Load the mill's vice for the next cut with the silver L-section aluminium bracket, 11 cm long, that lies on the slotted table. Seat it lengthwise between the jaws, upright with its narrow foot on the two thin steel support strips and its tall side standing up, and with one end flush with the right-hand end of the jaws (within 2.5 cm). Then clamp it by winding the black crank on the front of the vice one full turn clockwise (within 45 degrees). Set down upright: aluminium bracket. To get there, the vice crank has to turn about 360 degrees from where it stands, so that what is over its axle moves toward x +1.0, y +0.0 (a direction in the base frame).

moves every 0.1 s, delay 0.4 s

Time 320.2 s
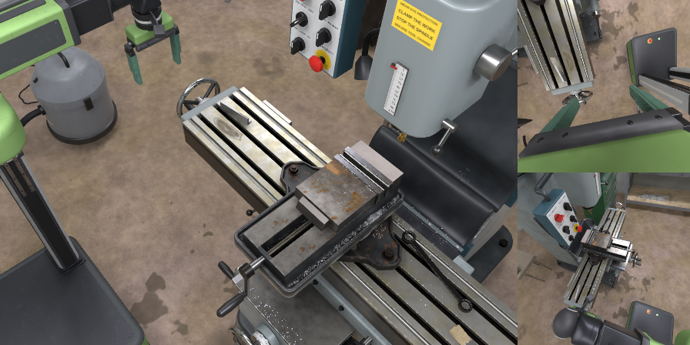C553 R433729509500600500425500434110e414661493

hold
R503500500499499499500
R507500500497497497494
R515499501494494494500
R523498502490490491497
R529495503488488488500
R533493504487486486496
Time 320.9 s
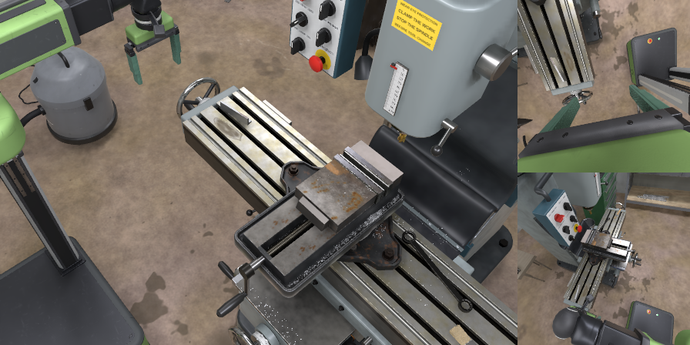C553 R433729509501600499425500434104e415661493

R535490503488486485500
R536488502488486485496
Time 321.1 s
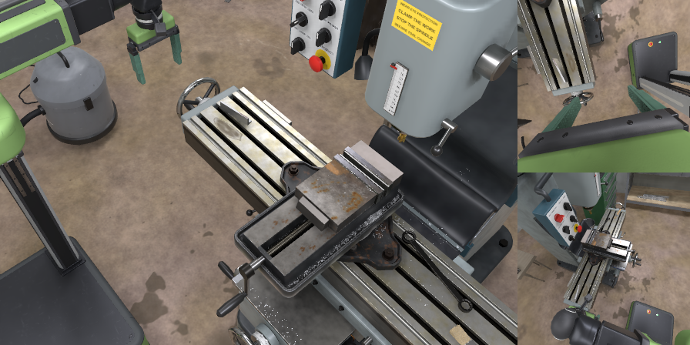C553 R436728510504600496427500431101e415661496

R539485500489486484500
R542483498489486483496
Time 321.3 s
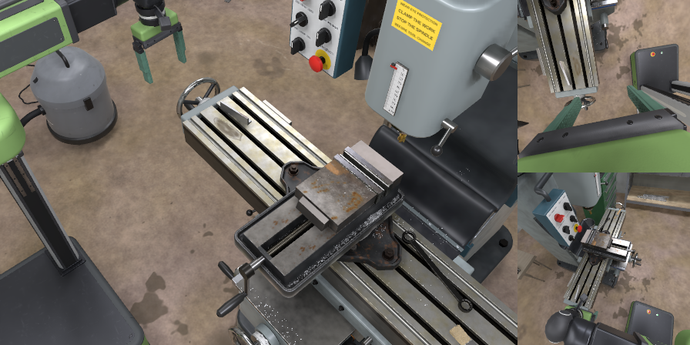C553 R442727510514598488434500425097e415661501

R543480497490486483500
R543478498490486482496
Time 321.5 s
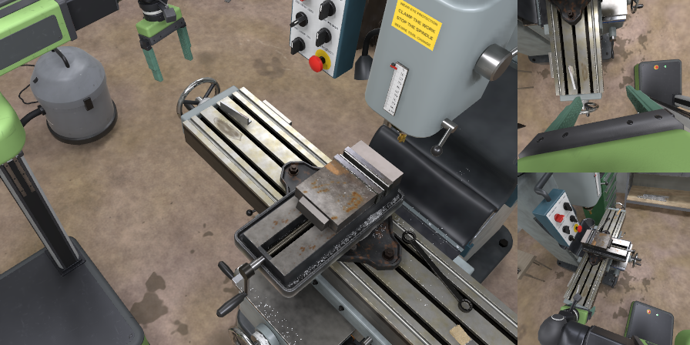C553 R447726511521597484439500421093e415661504

R542476499491485482500
R541473501492485481496
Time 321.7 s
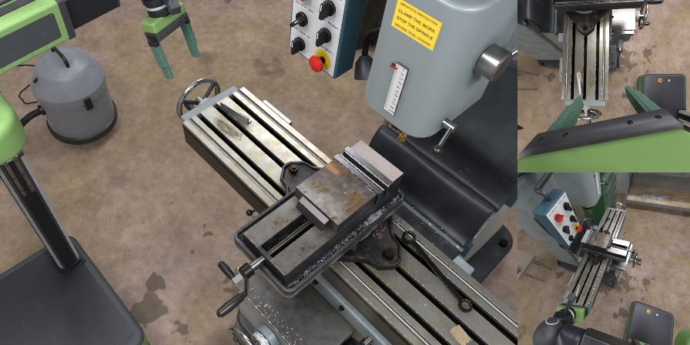C553 R455723511533592479447500415089e415661506

R539471503493485481500
R536469505494486481496
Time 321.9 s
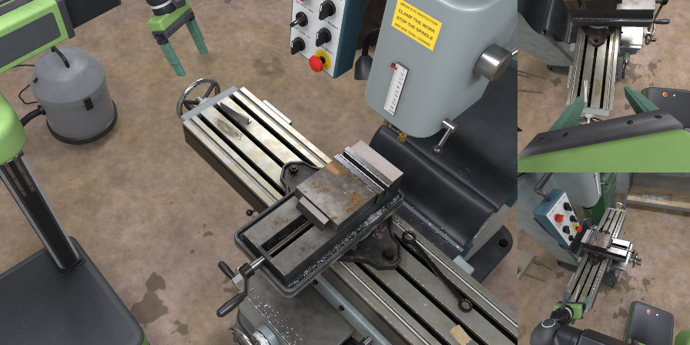C553 R460721510541589478452500412085e416661507

R534467508494486481500
R531465511495486480496
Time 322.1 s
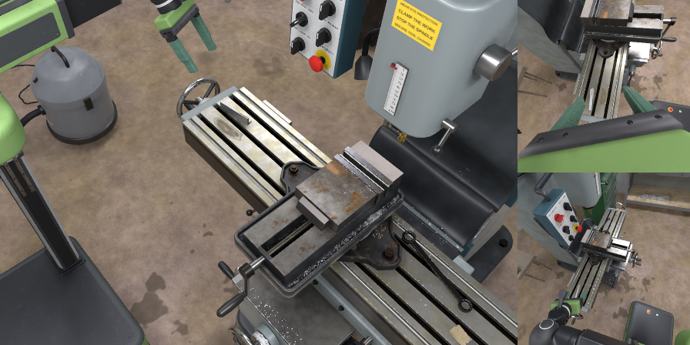C553 R467717510551583477460500409081e416661507

R528463513496485480500
R526462516497485480497
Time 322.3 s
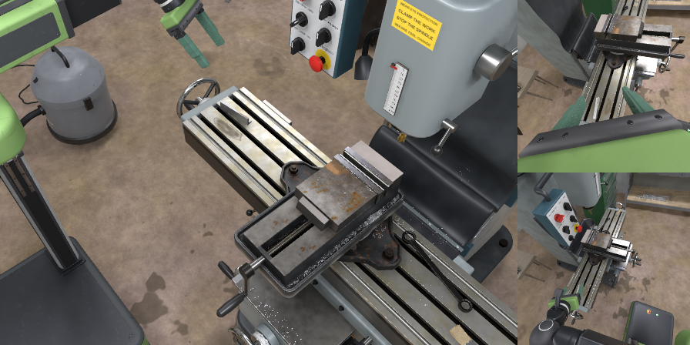C553 R475711511563575480469500405077e415661507

R523462516498486481500
R520464516498487482500
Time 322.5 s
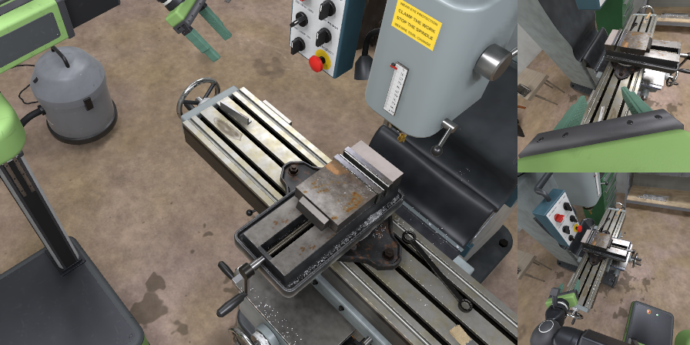C553 R479708512570569482475500403073e415661506

R515471513499490486500
R510479509500493490500
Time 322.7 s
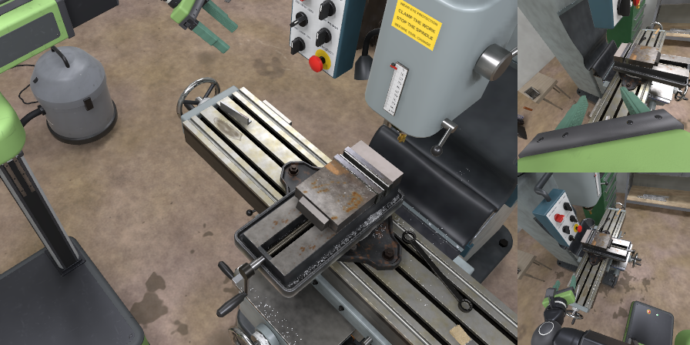C553 R484702515579560486483500401070e414661505

hold
hold
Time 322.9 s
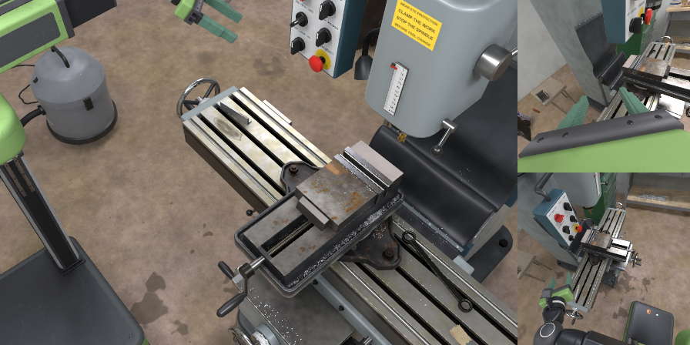C553 R488696517585552492491500400070e413661504

R501497500
hold
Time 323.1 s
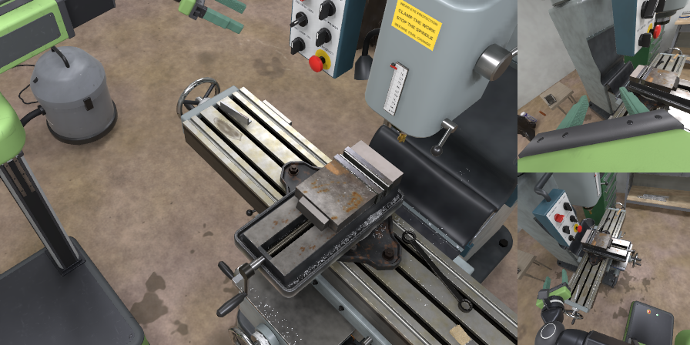C553 R490691520590544497497500400070e413661504

hold
hold
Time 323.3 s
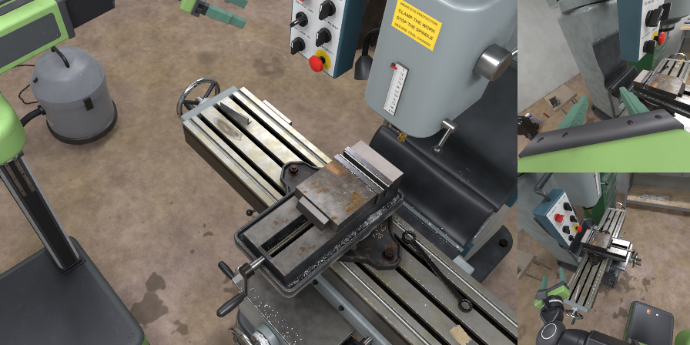C553 R491690520591542499499500400070e413661503

hold
R500502500
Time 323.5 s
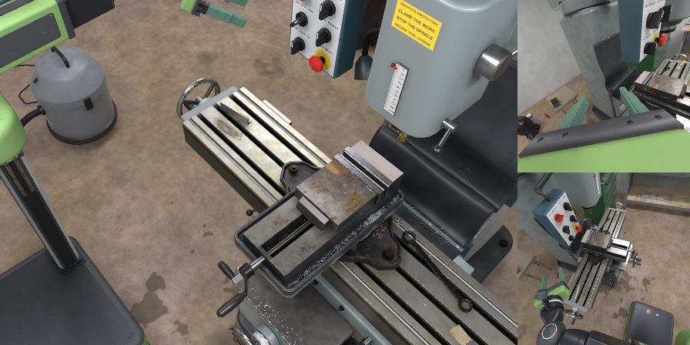C553 R491689520591542499499500400070e413661503

R500505500e500506500
R500510500e500511500
R500516500e500517500
R500521500e500521500
R500525500e500525500
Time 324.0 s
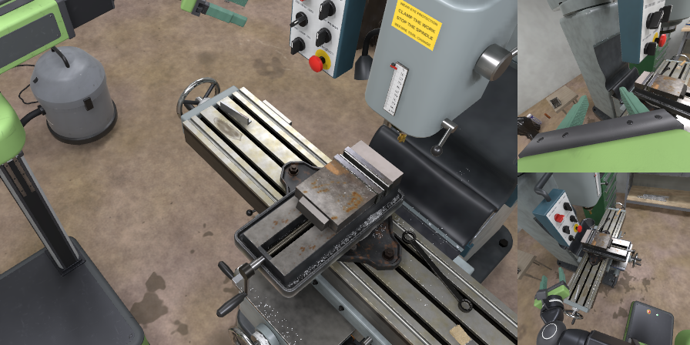C553 R491690520591542499499500400070e413662503

R500529500e501527500
R500533500e502529500
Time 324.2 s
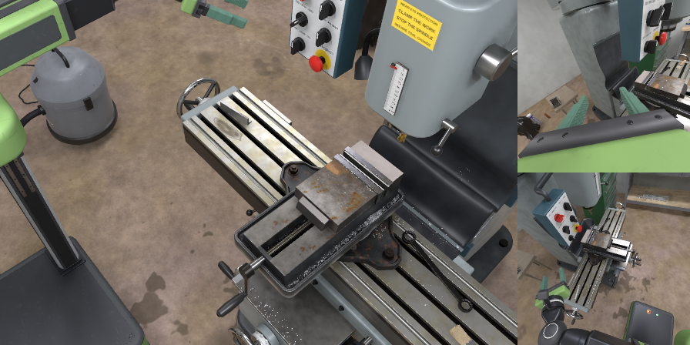C553 R491693520591542499499500400070e413664503

R500534500e502529500
R501534499e501529500
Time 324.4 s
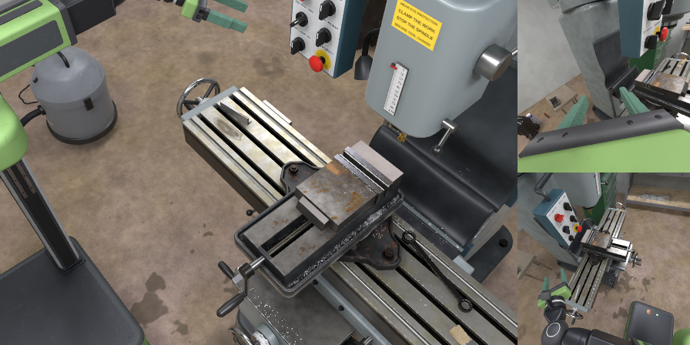C553 R491697520591542499499500400070e413668503

R501533499e501529500
R500533499e501529500
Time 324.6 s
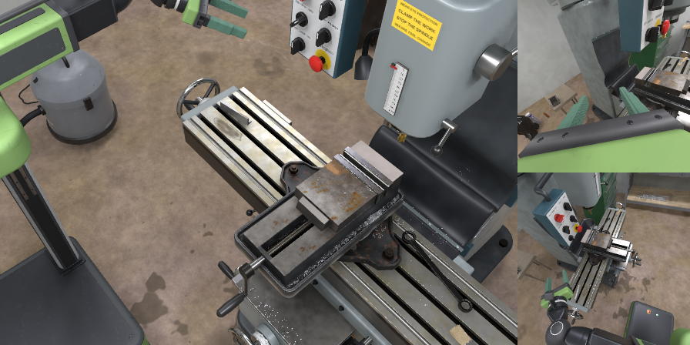C553 R491701520591542499499500400070e413673503

R500532500e500529500
R500531500e500529500
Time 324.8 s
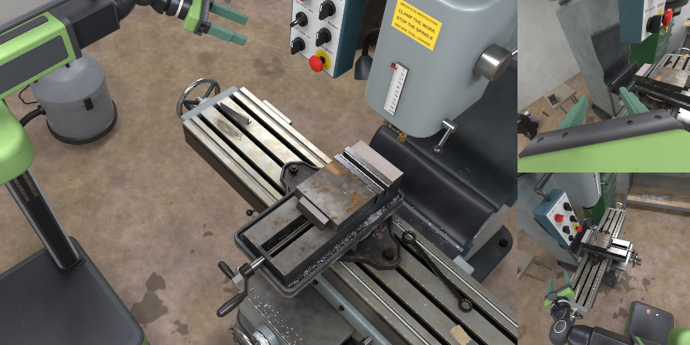C553 R491708520590543499499500400070e413678503

R500531500e500529500
R500531500e500529500
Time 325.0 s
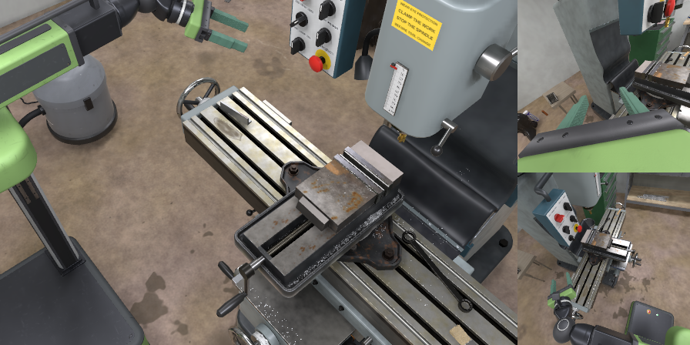C553 R491713520590543499499500400070e413683503

R500532500e500529500
R500532500e500529500
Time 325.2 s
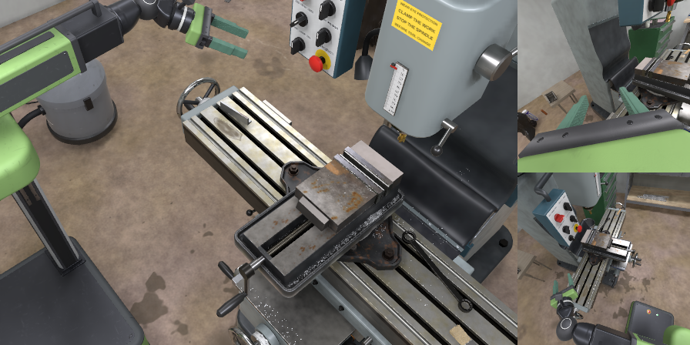C553 R491717520590543499499500400070e413688503

R500532500e501529500
R500532499e501529500
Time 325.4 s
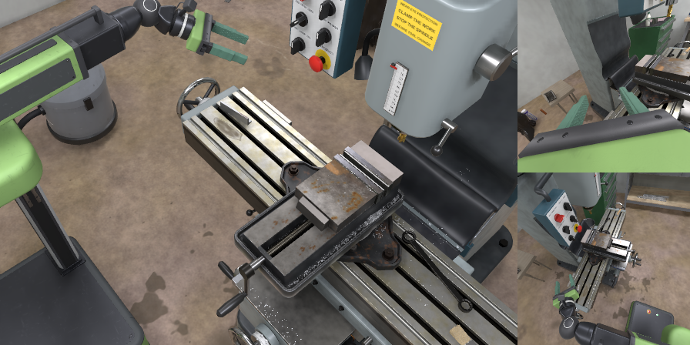C553 R491721520590543499499500400070e413693503

R500532499e501529500
R500532500e501529500
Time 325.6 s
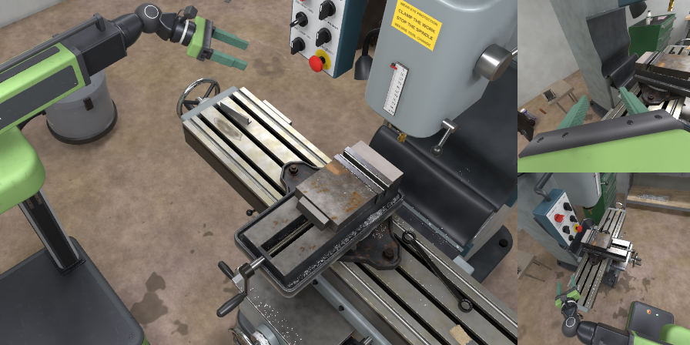C553 R491726520590543499499500400070e413698503

R500532500e501529500
R500532500e501529500
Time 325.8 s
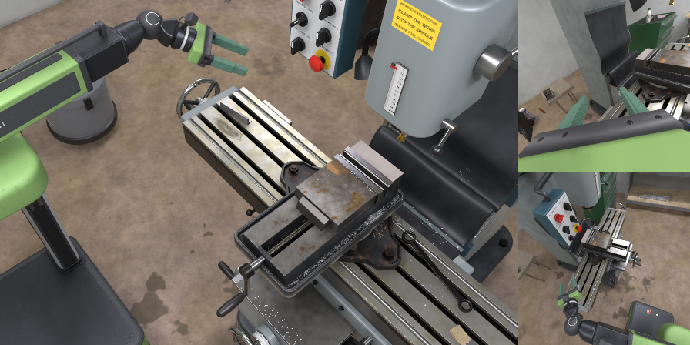C553 R491732520590543499499500400070e413703503

R500532500e500529500
R500532500e501529500
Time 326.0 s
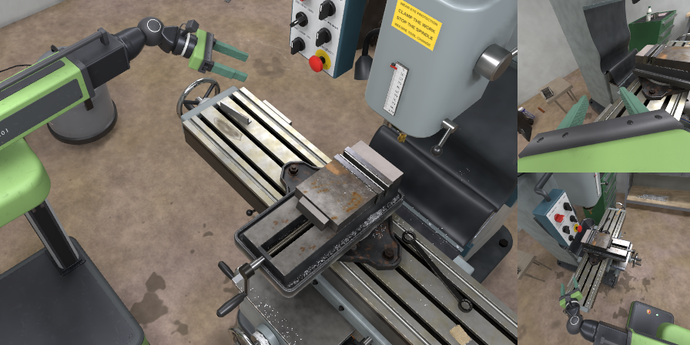C553 R491738520590543499499500400070e413708503

R500531500e500529500
R500532500e500529500
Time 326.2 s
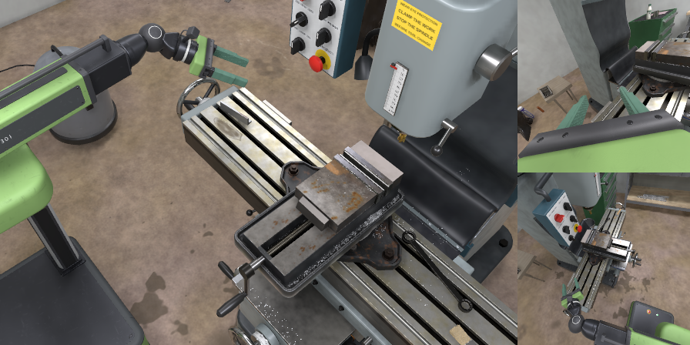C553 R491742520590543499499500400070e413713503

R500531500e500529500
R500532500e501529500
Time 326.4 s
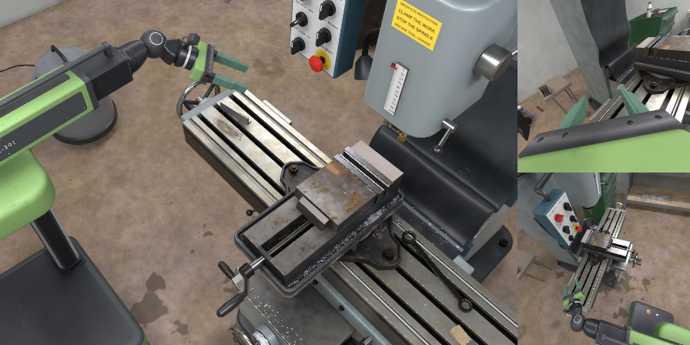C553 R491747520590543499499500400070e413718503

R500532499e501529500
R500532499e501529500
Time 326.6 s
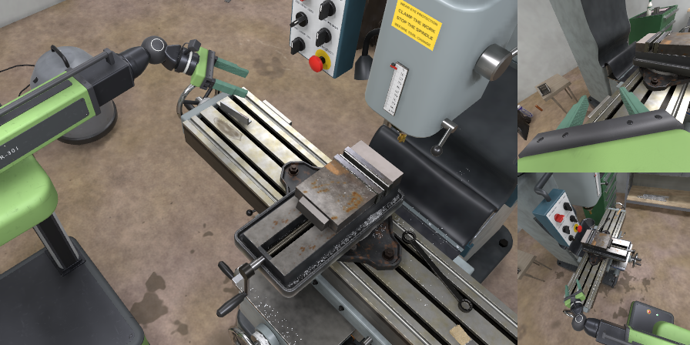C553 R491753520590543499499500400070e413723503

R500532499e501529500
R501530500e500529500
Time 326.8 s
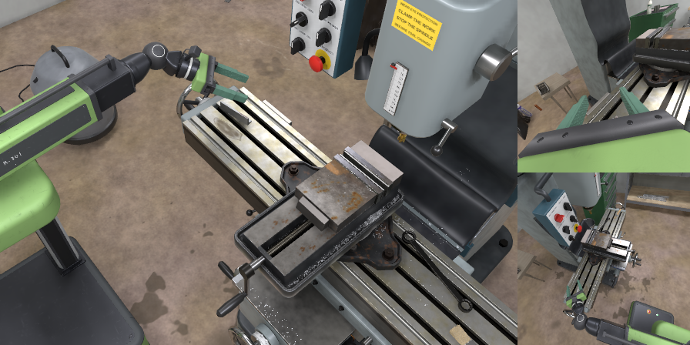C553 R491757520590543499499500400070e413728503

R501527500e499529500
R500522500e499526500
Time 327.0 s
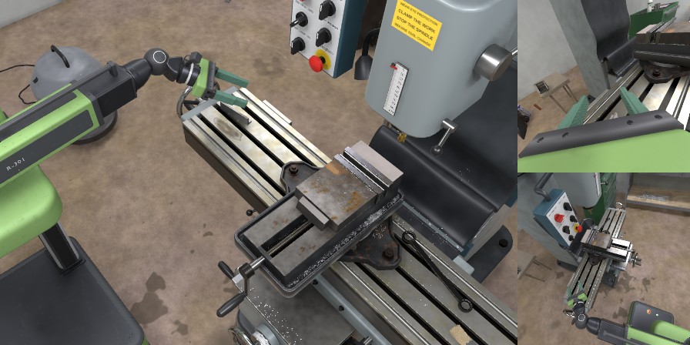C553 R491762520590543499499500400070e413733503

R500517500e499520500
R500511500e499513500
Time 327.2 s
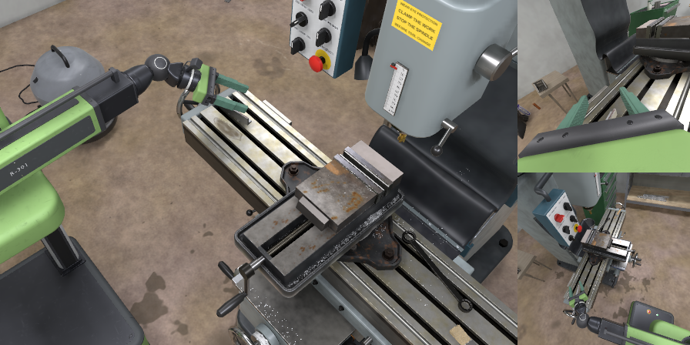C553 R491768520590543499499500400070e413738503

R500506500e500507500
Re500503500
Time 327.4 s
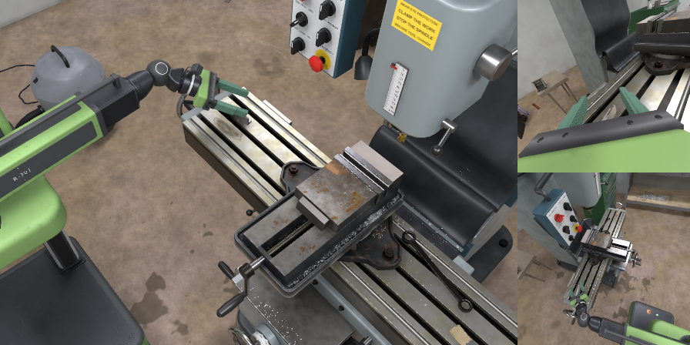C553 R491771520591542499499500400070e413742503

hold
hold
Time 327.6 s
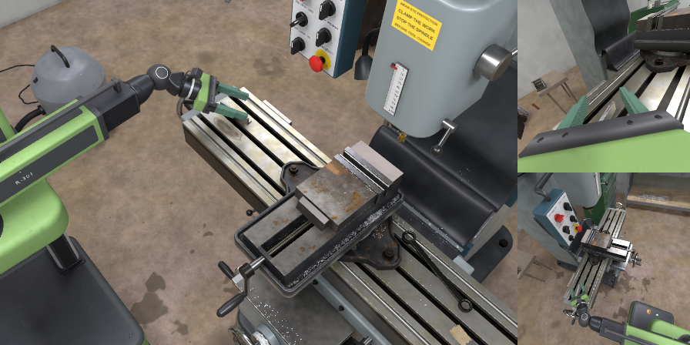C553 R491773520591542499499500400070e413745503

R500503499500501501497
R500507499500502503491
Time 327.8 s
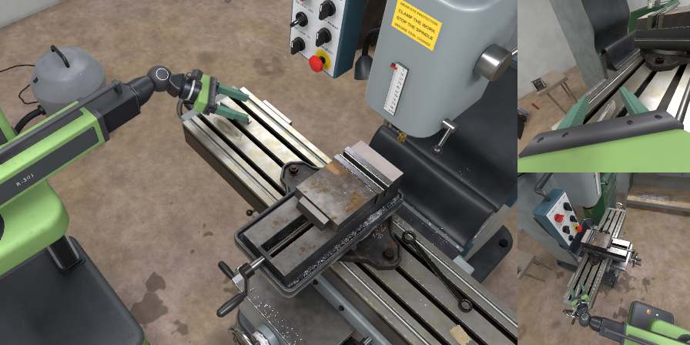C553 R491773520591542499499500400070e413746503

R500512498500504505500
R500515498500506507495
R499516498500507508500
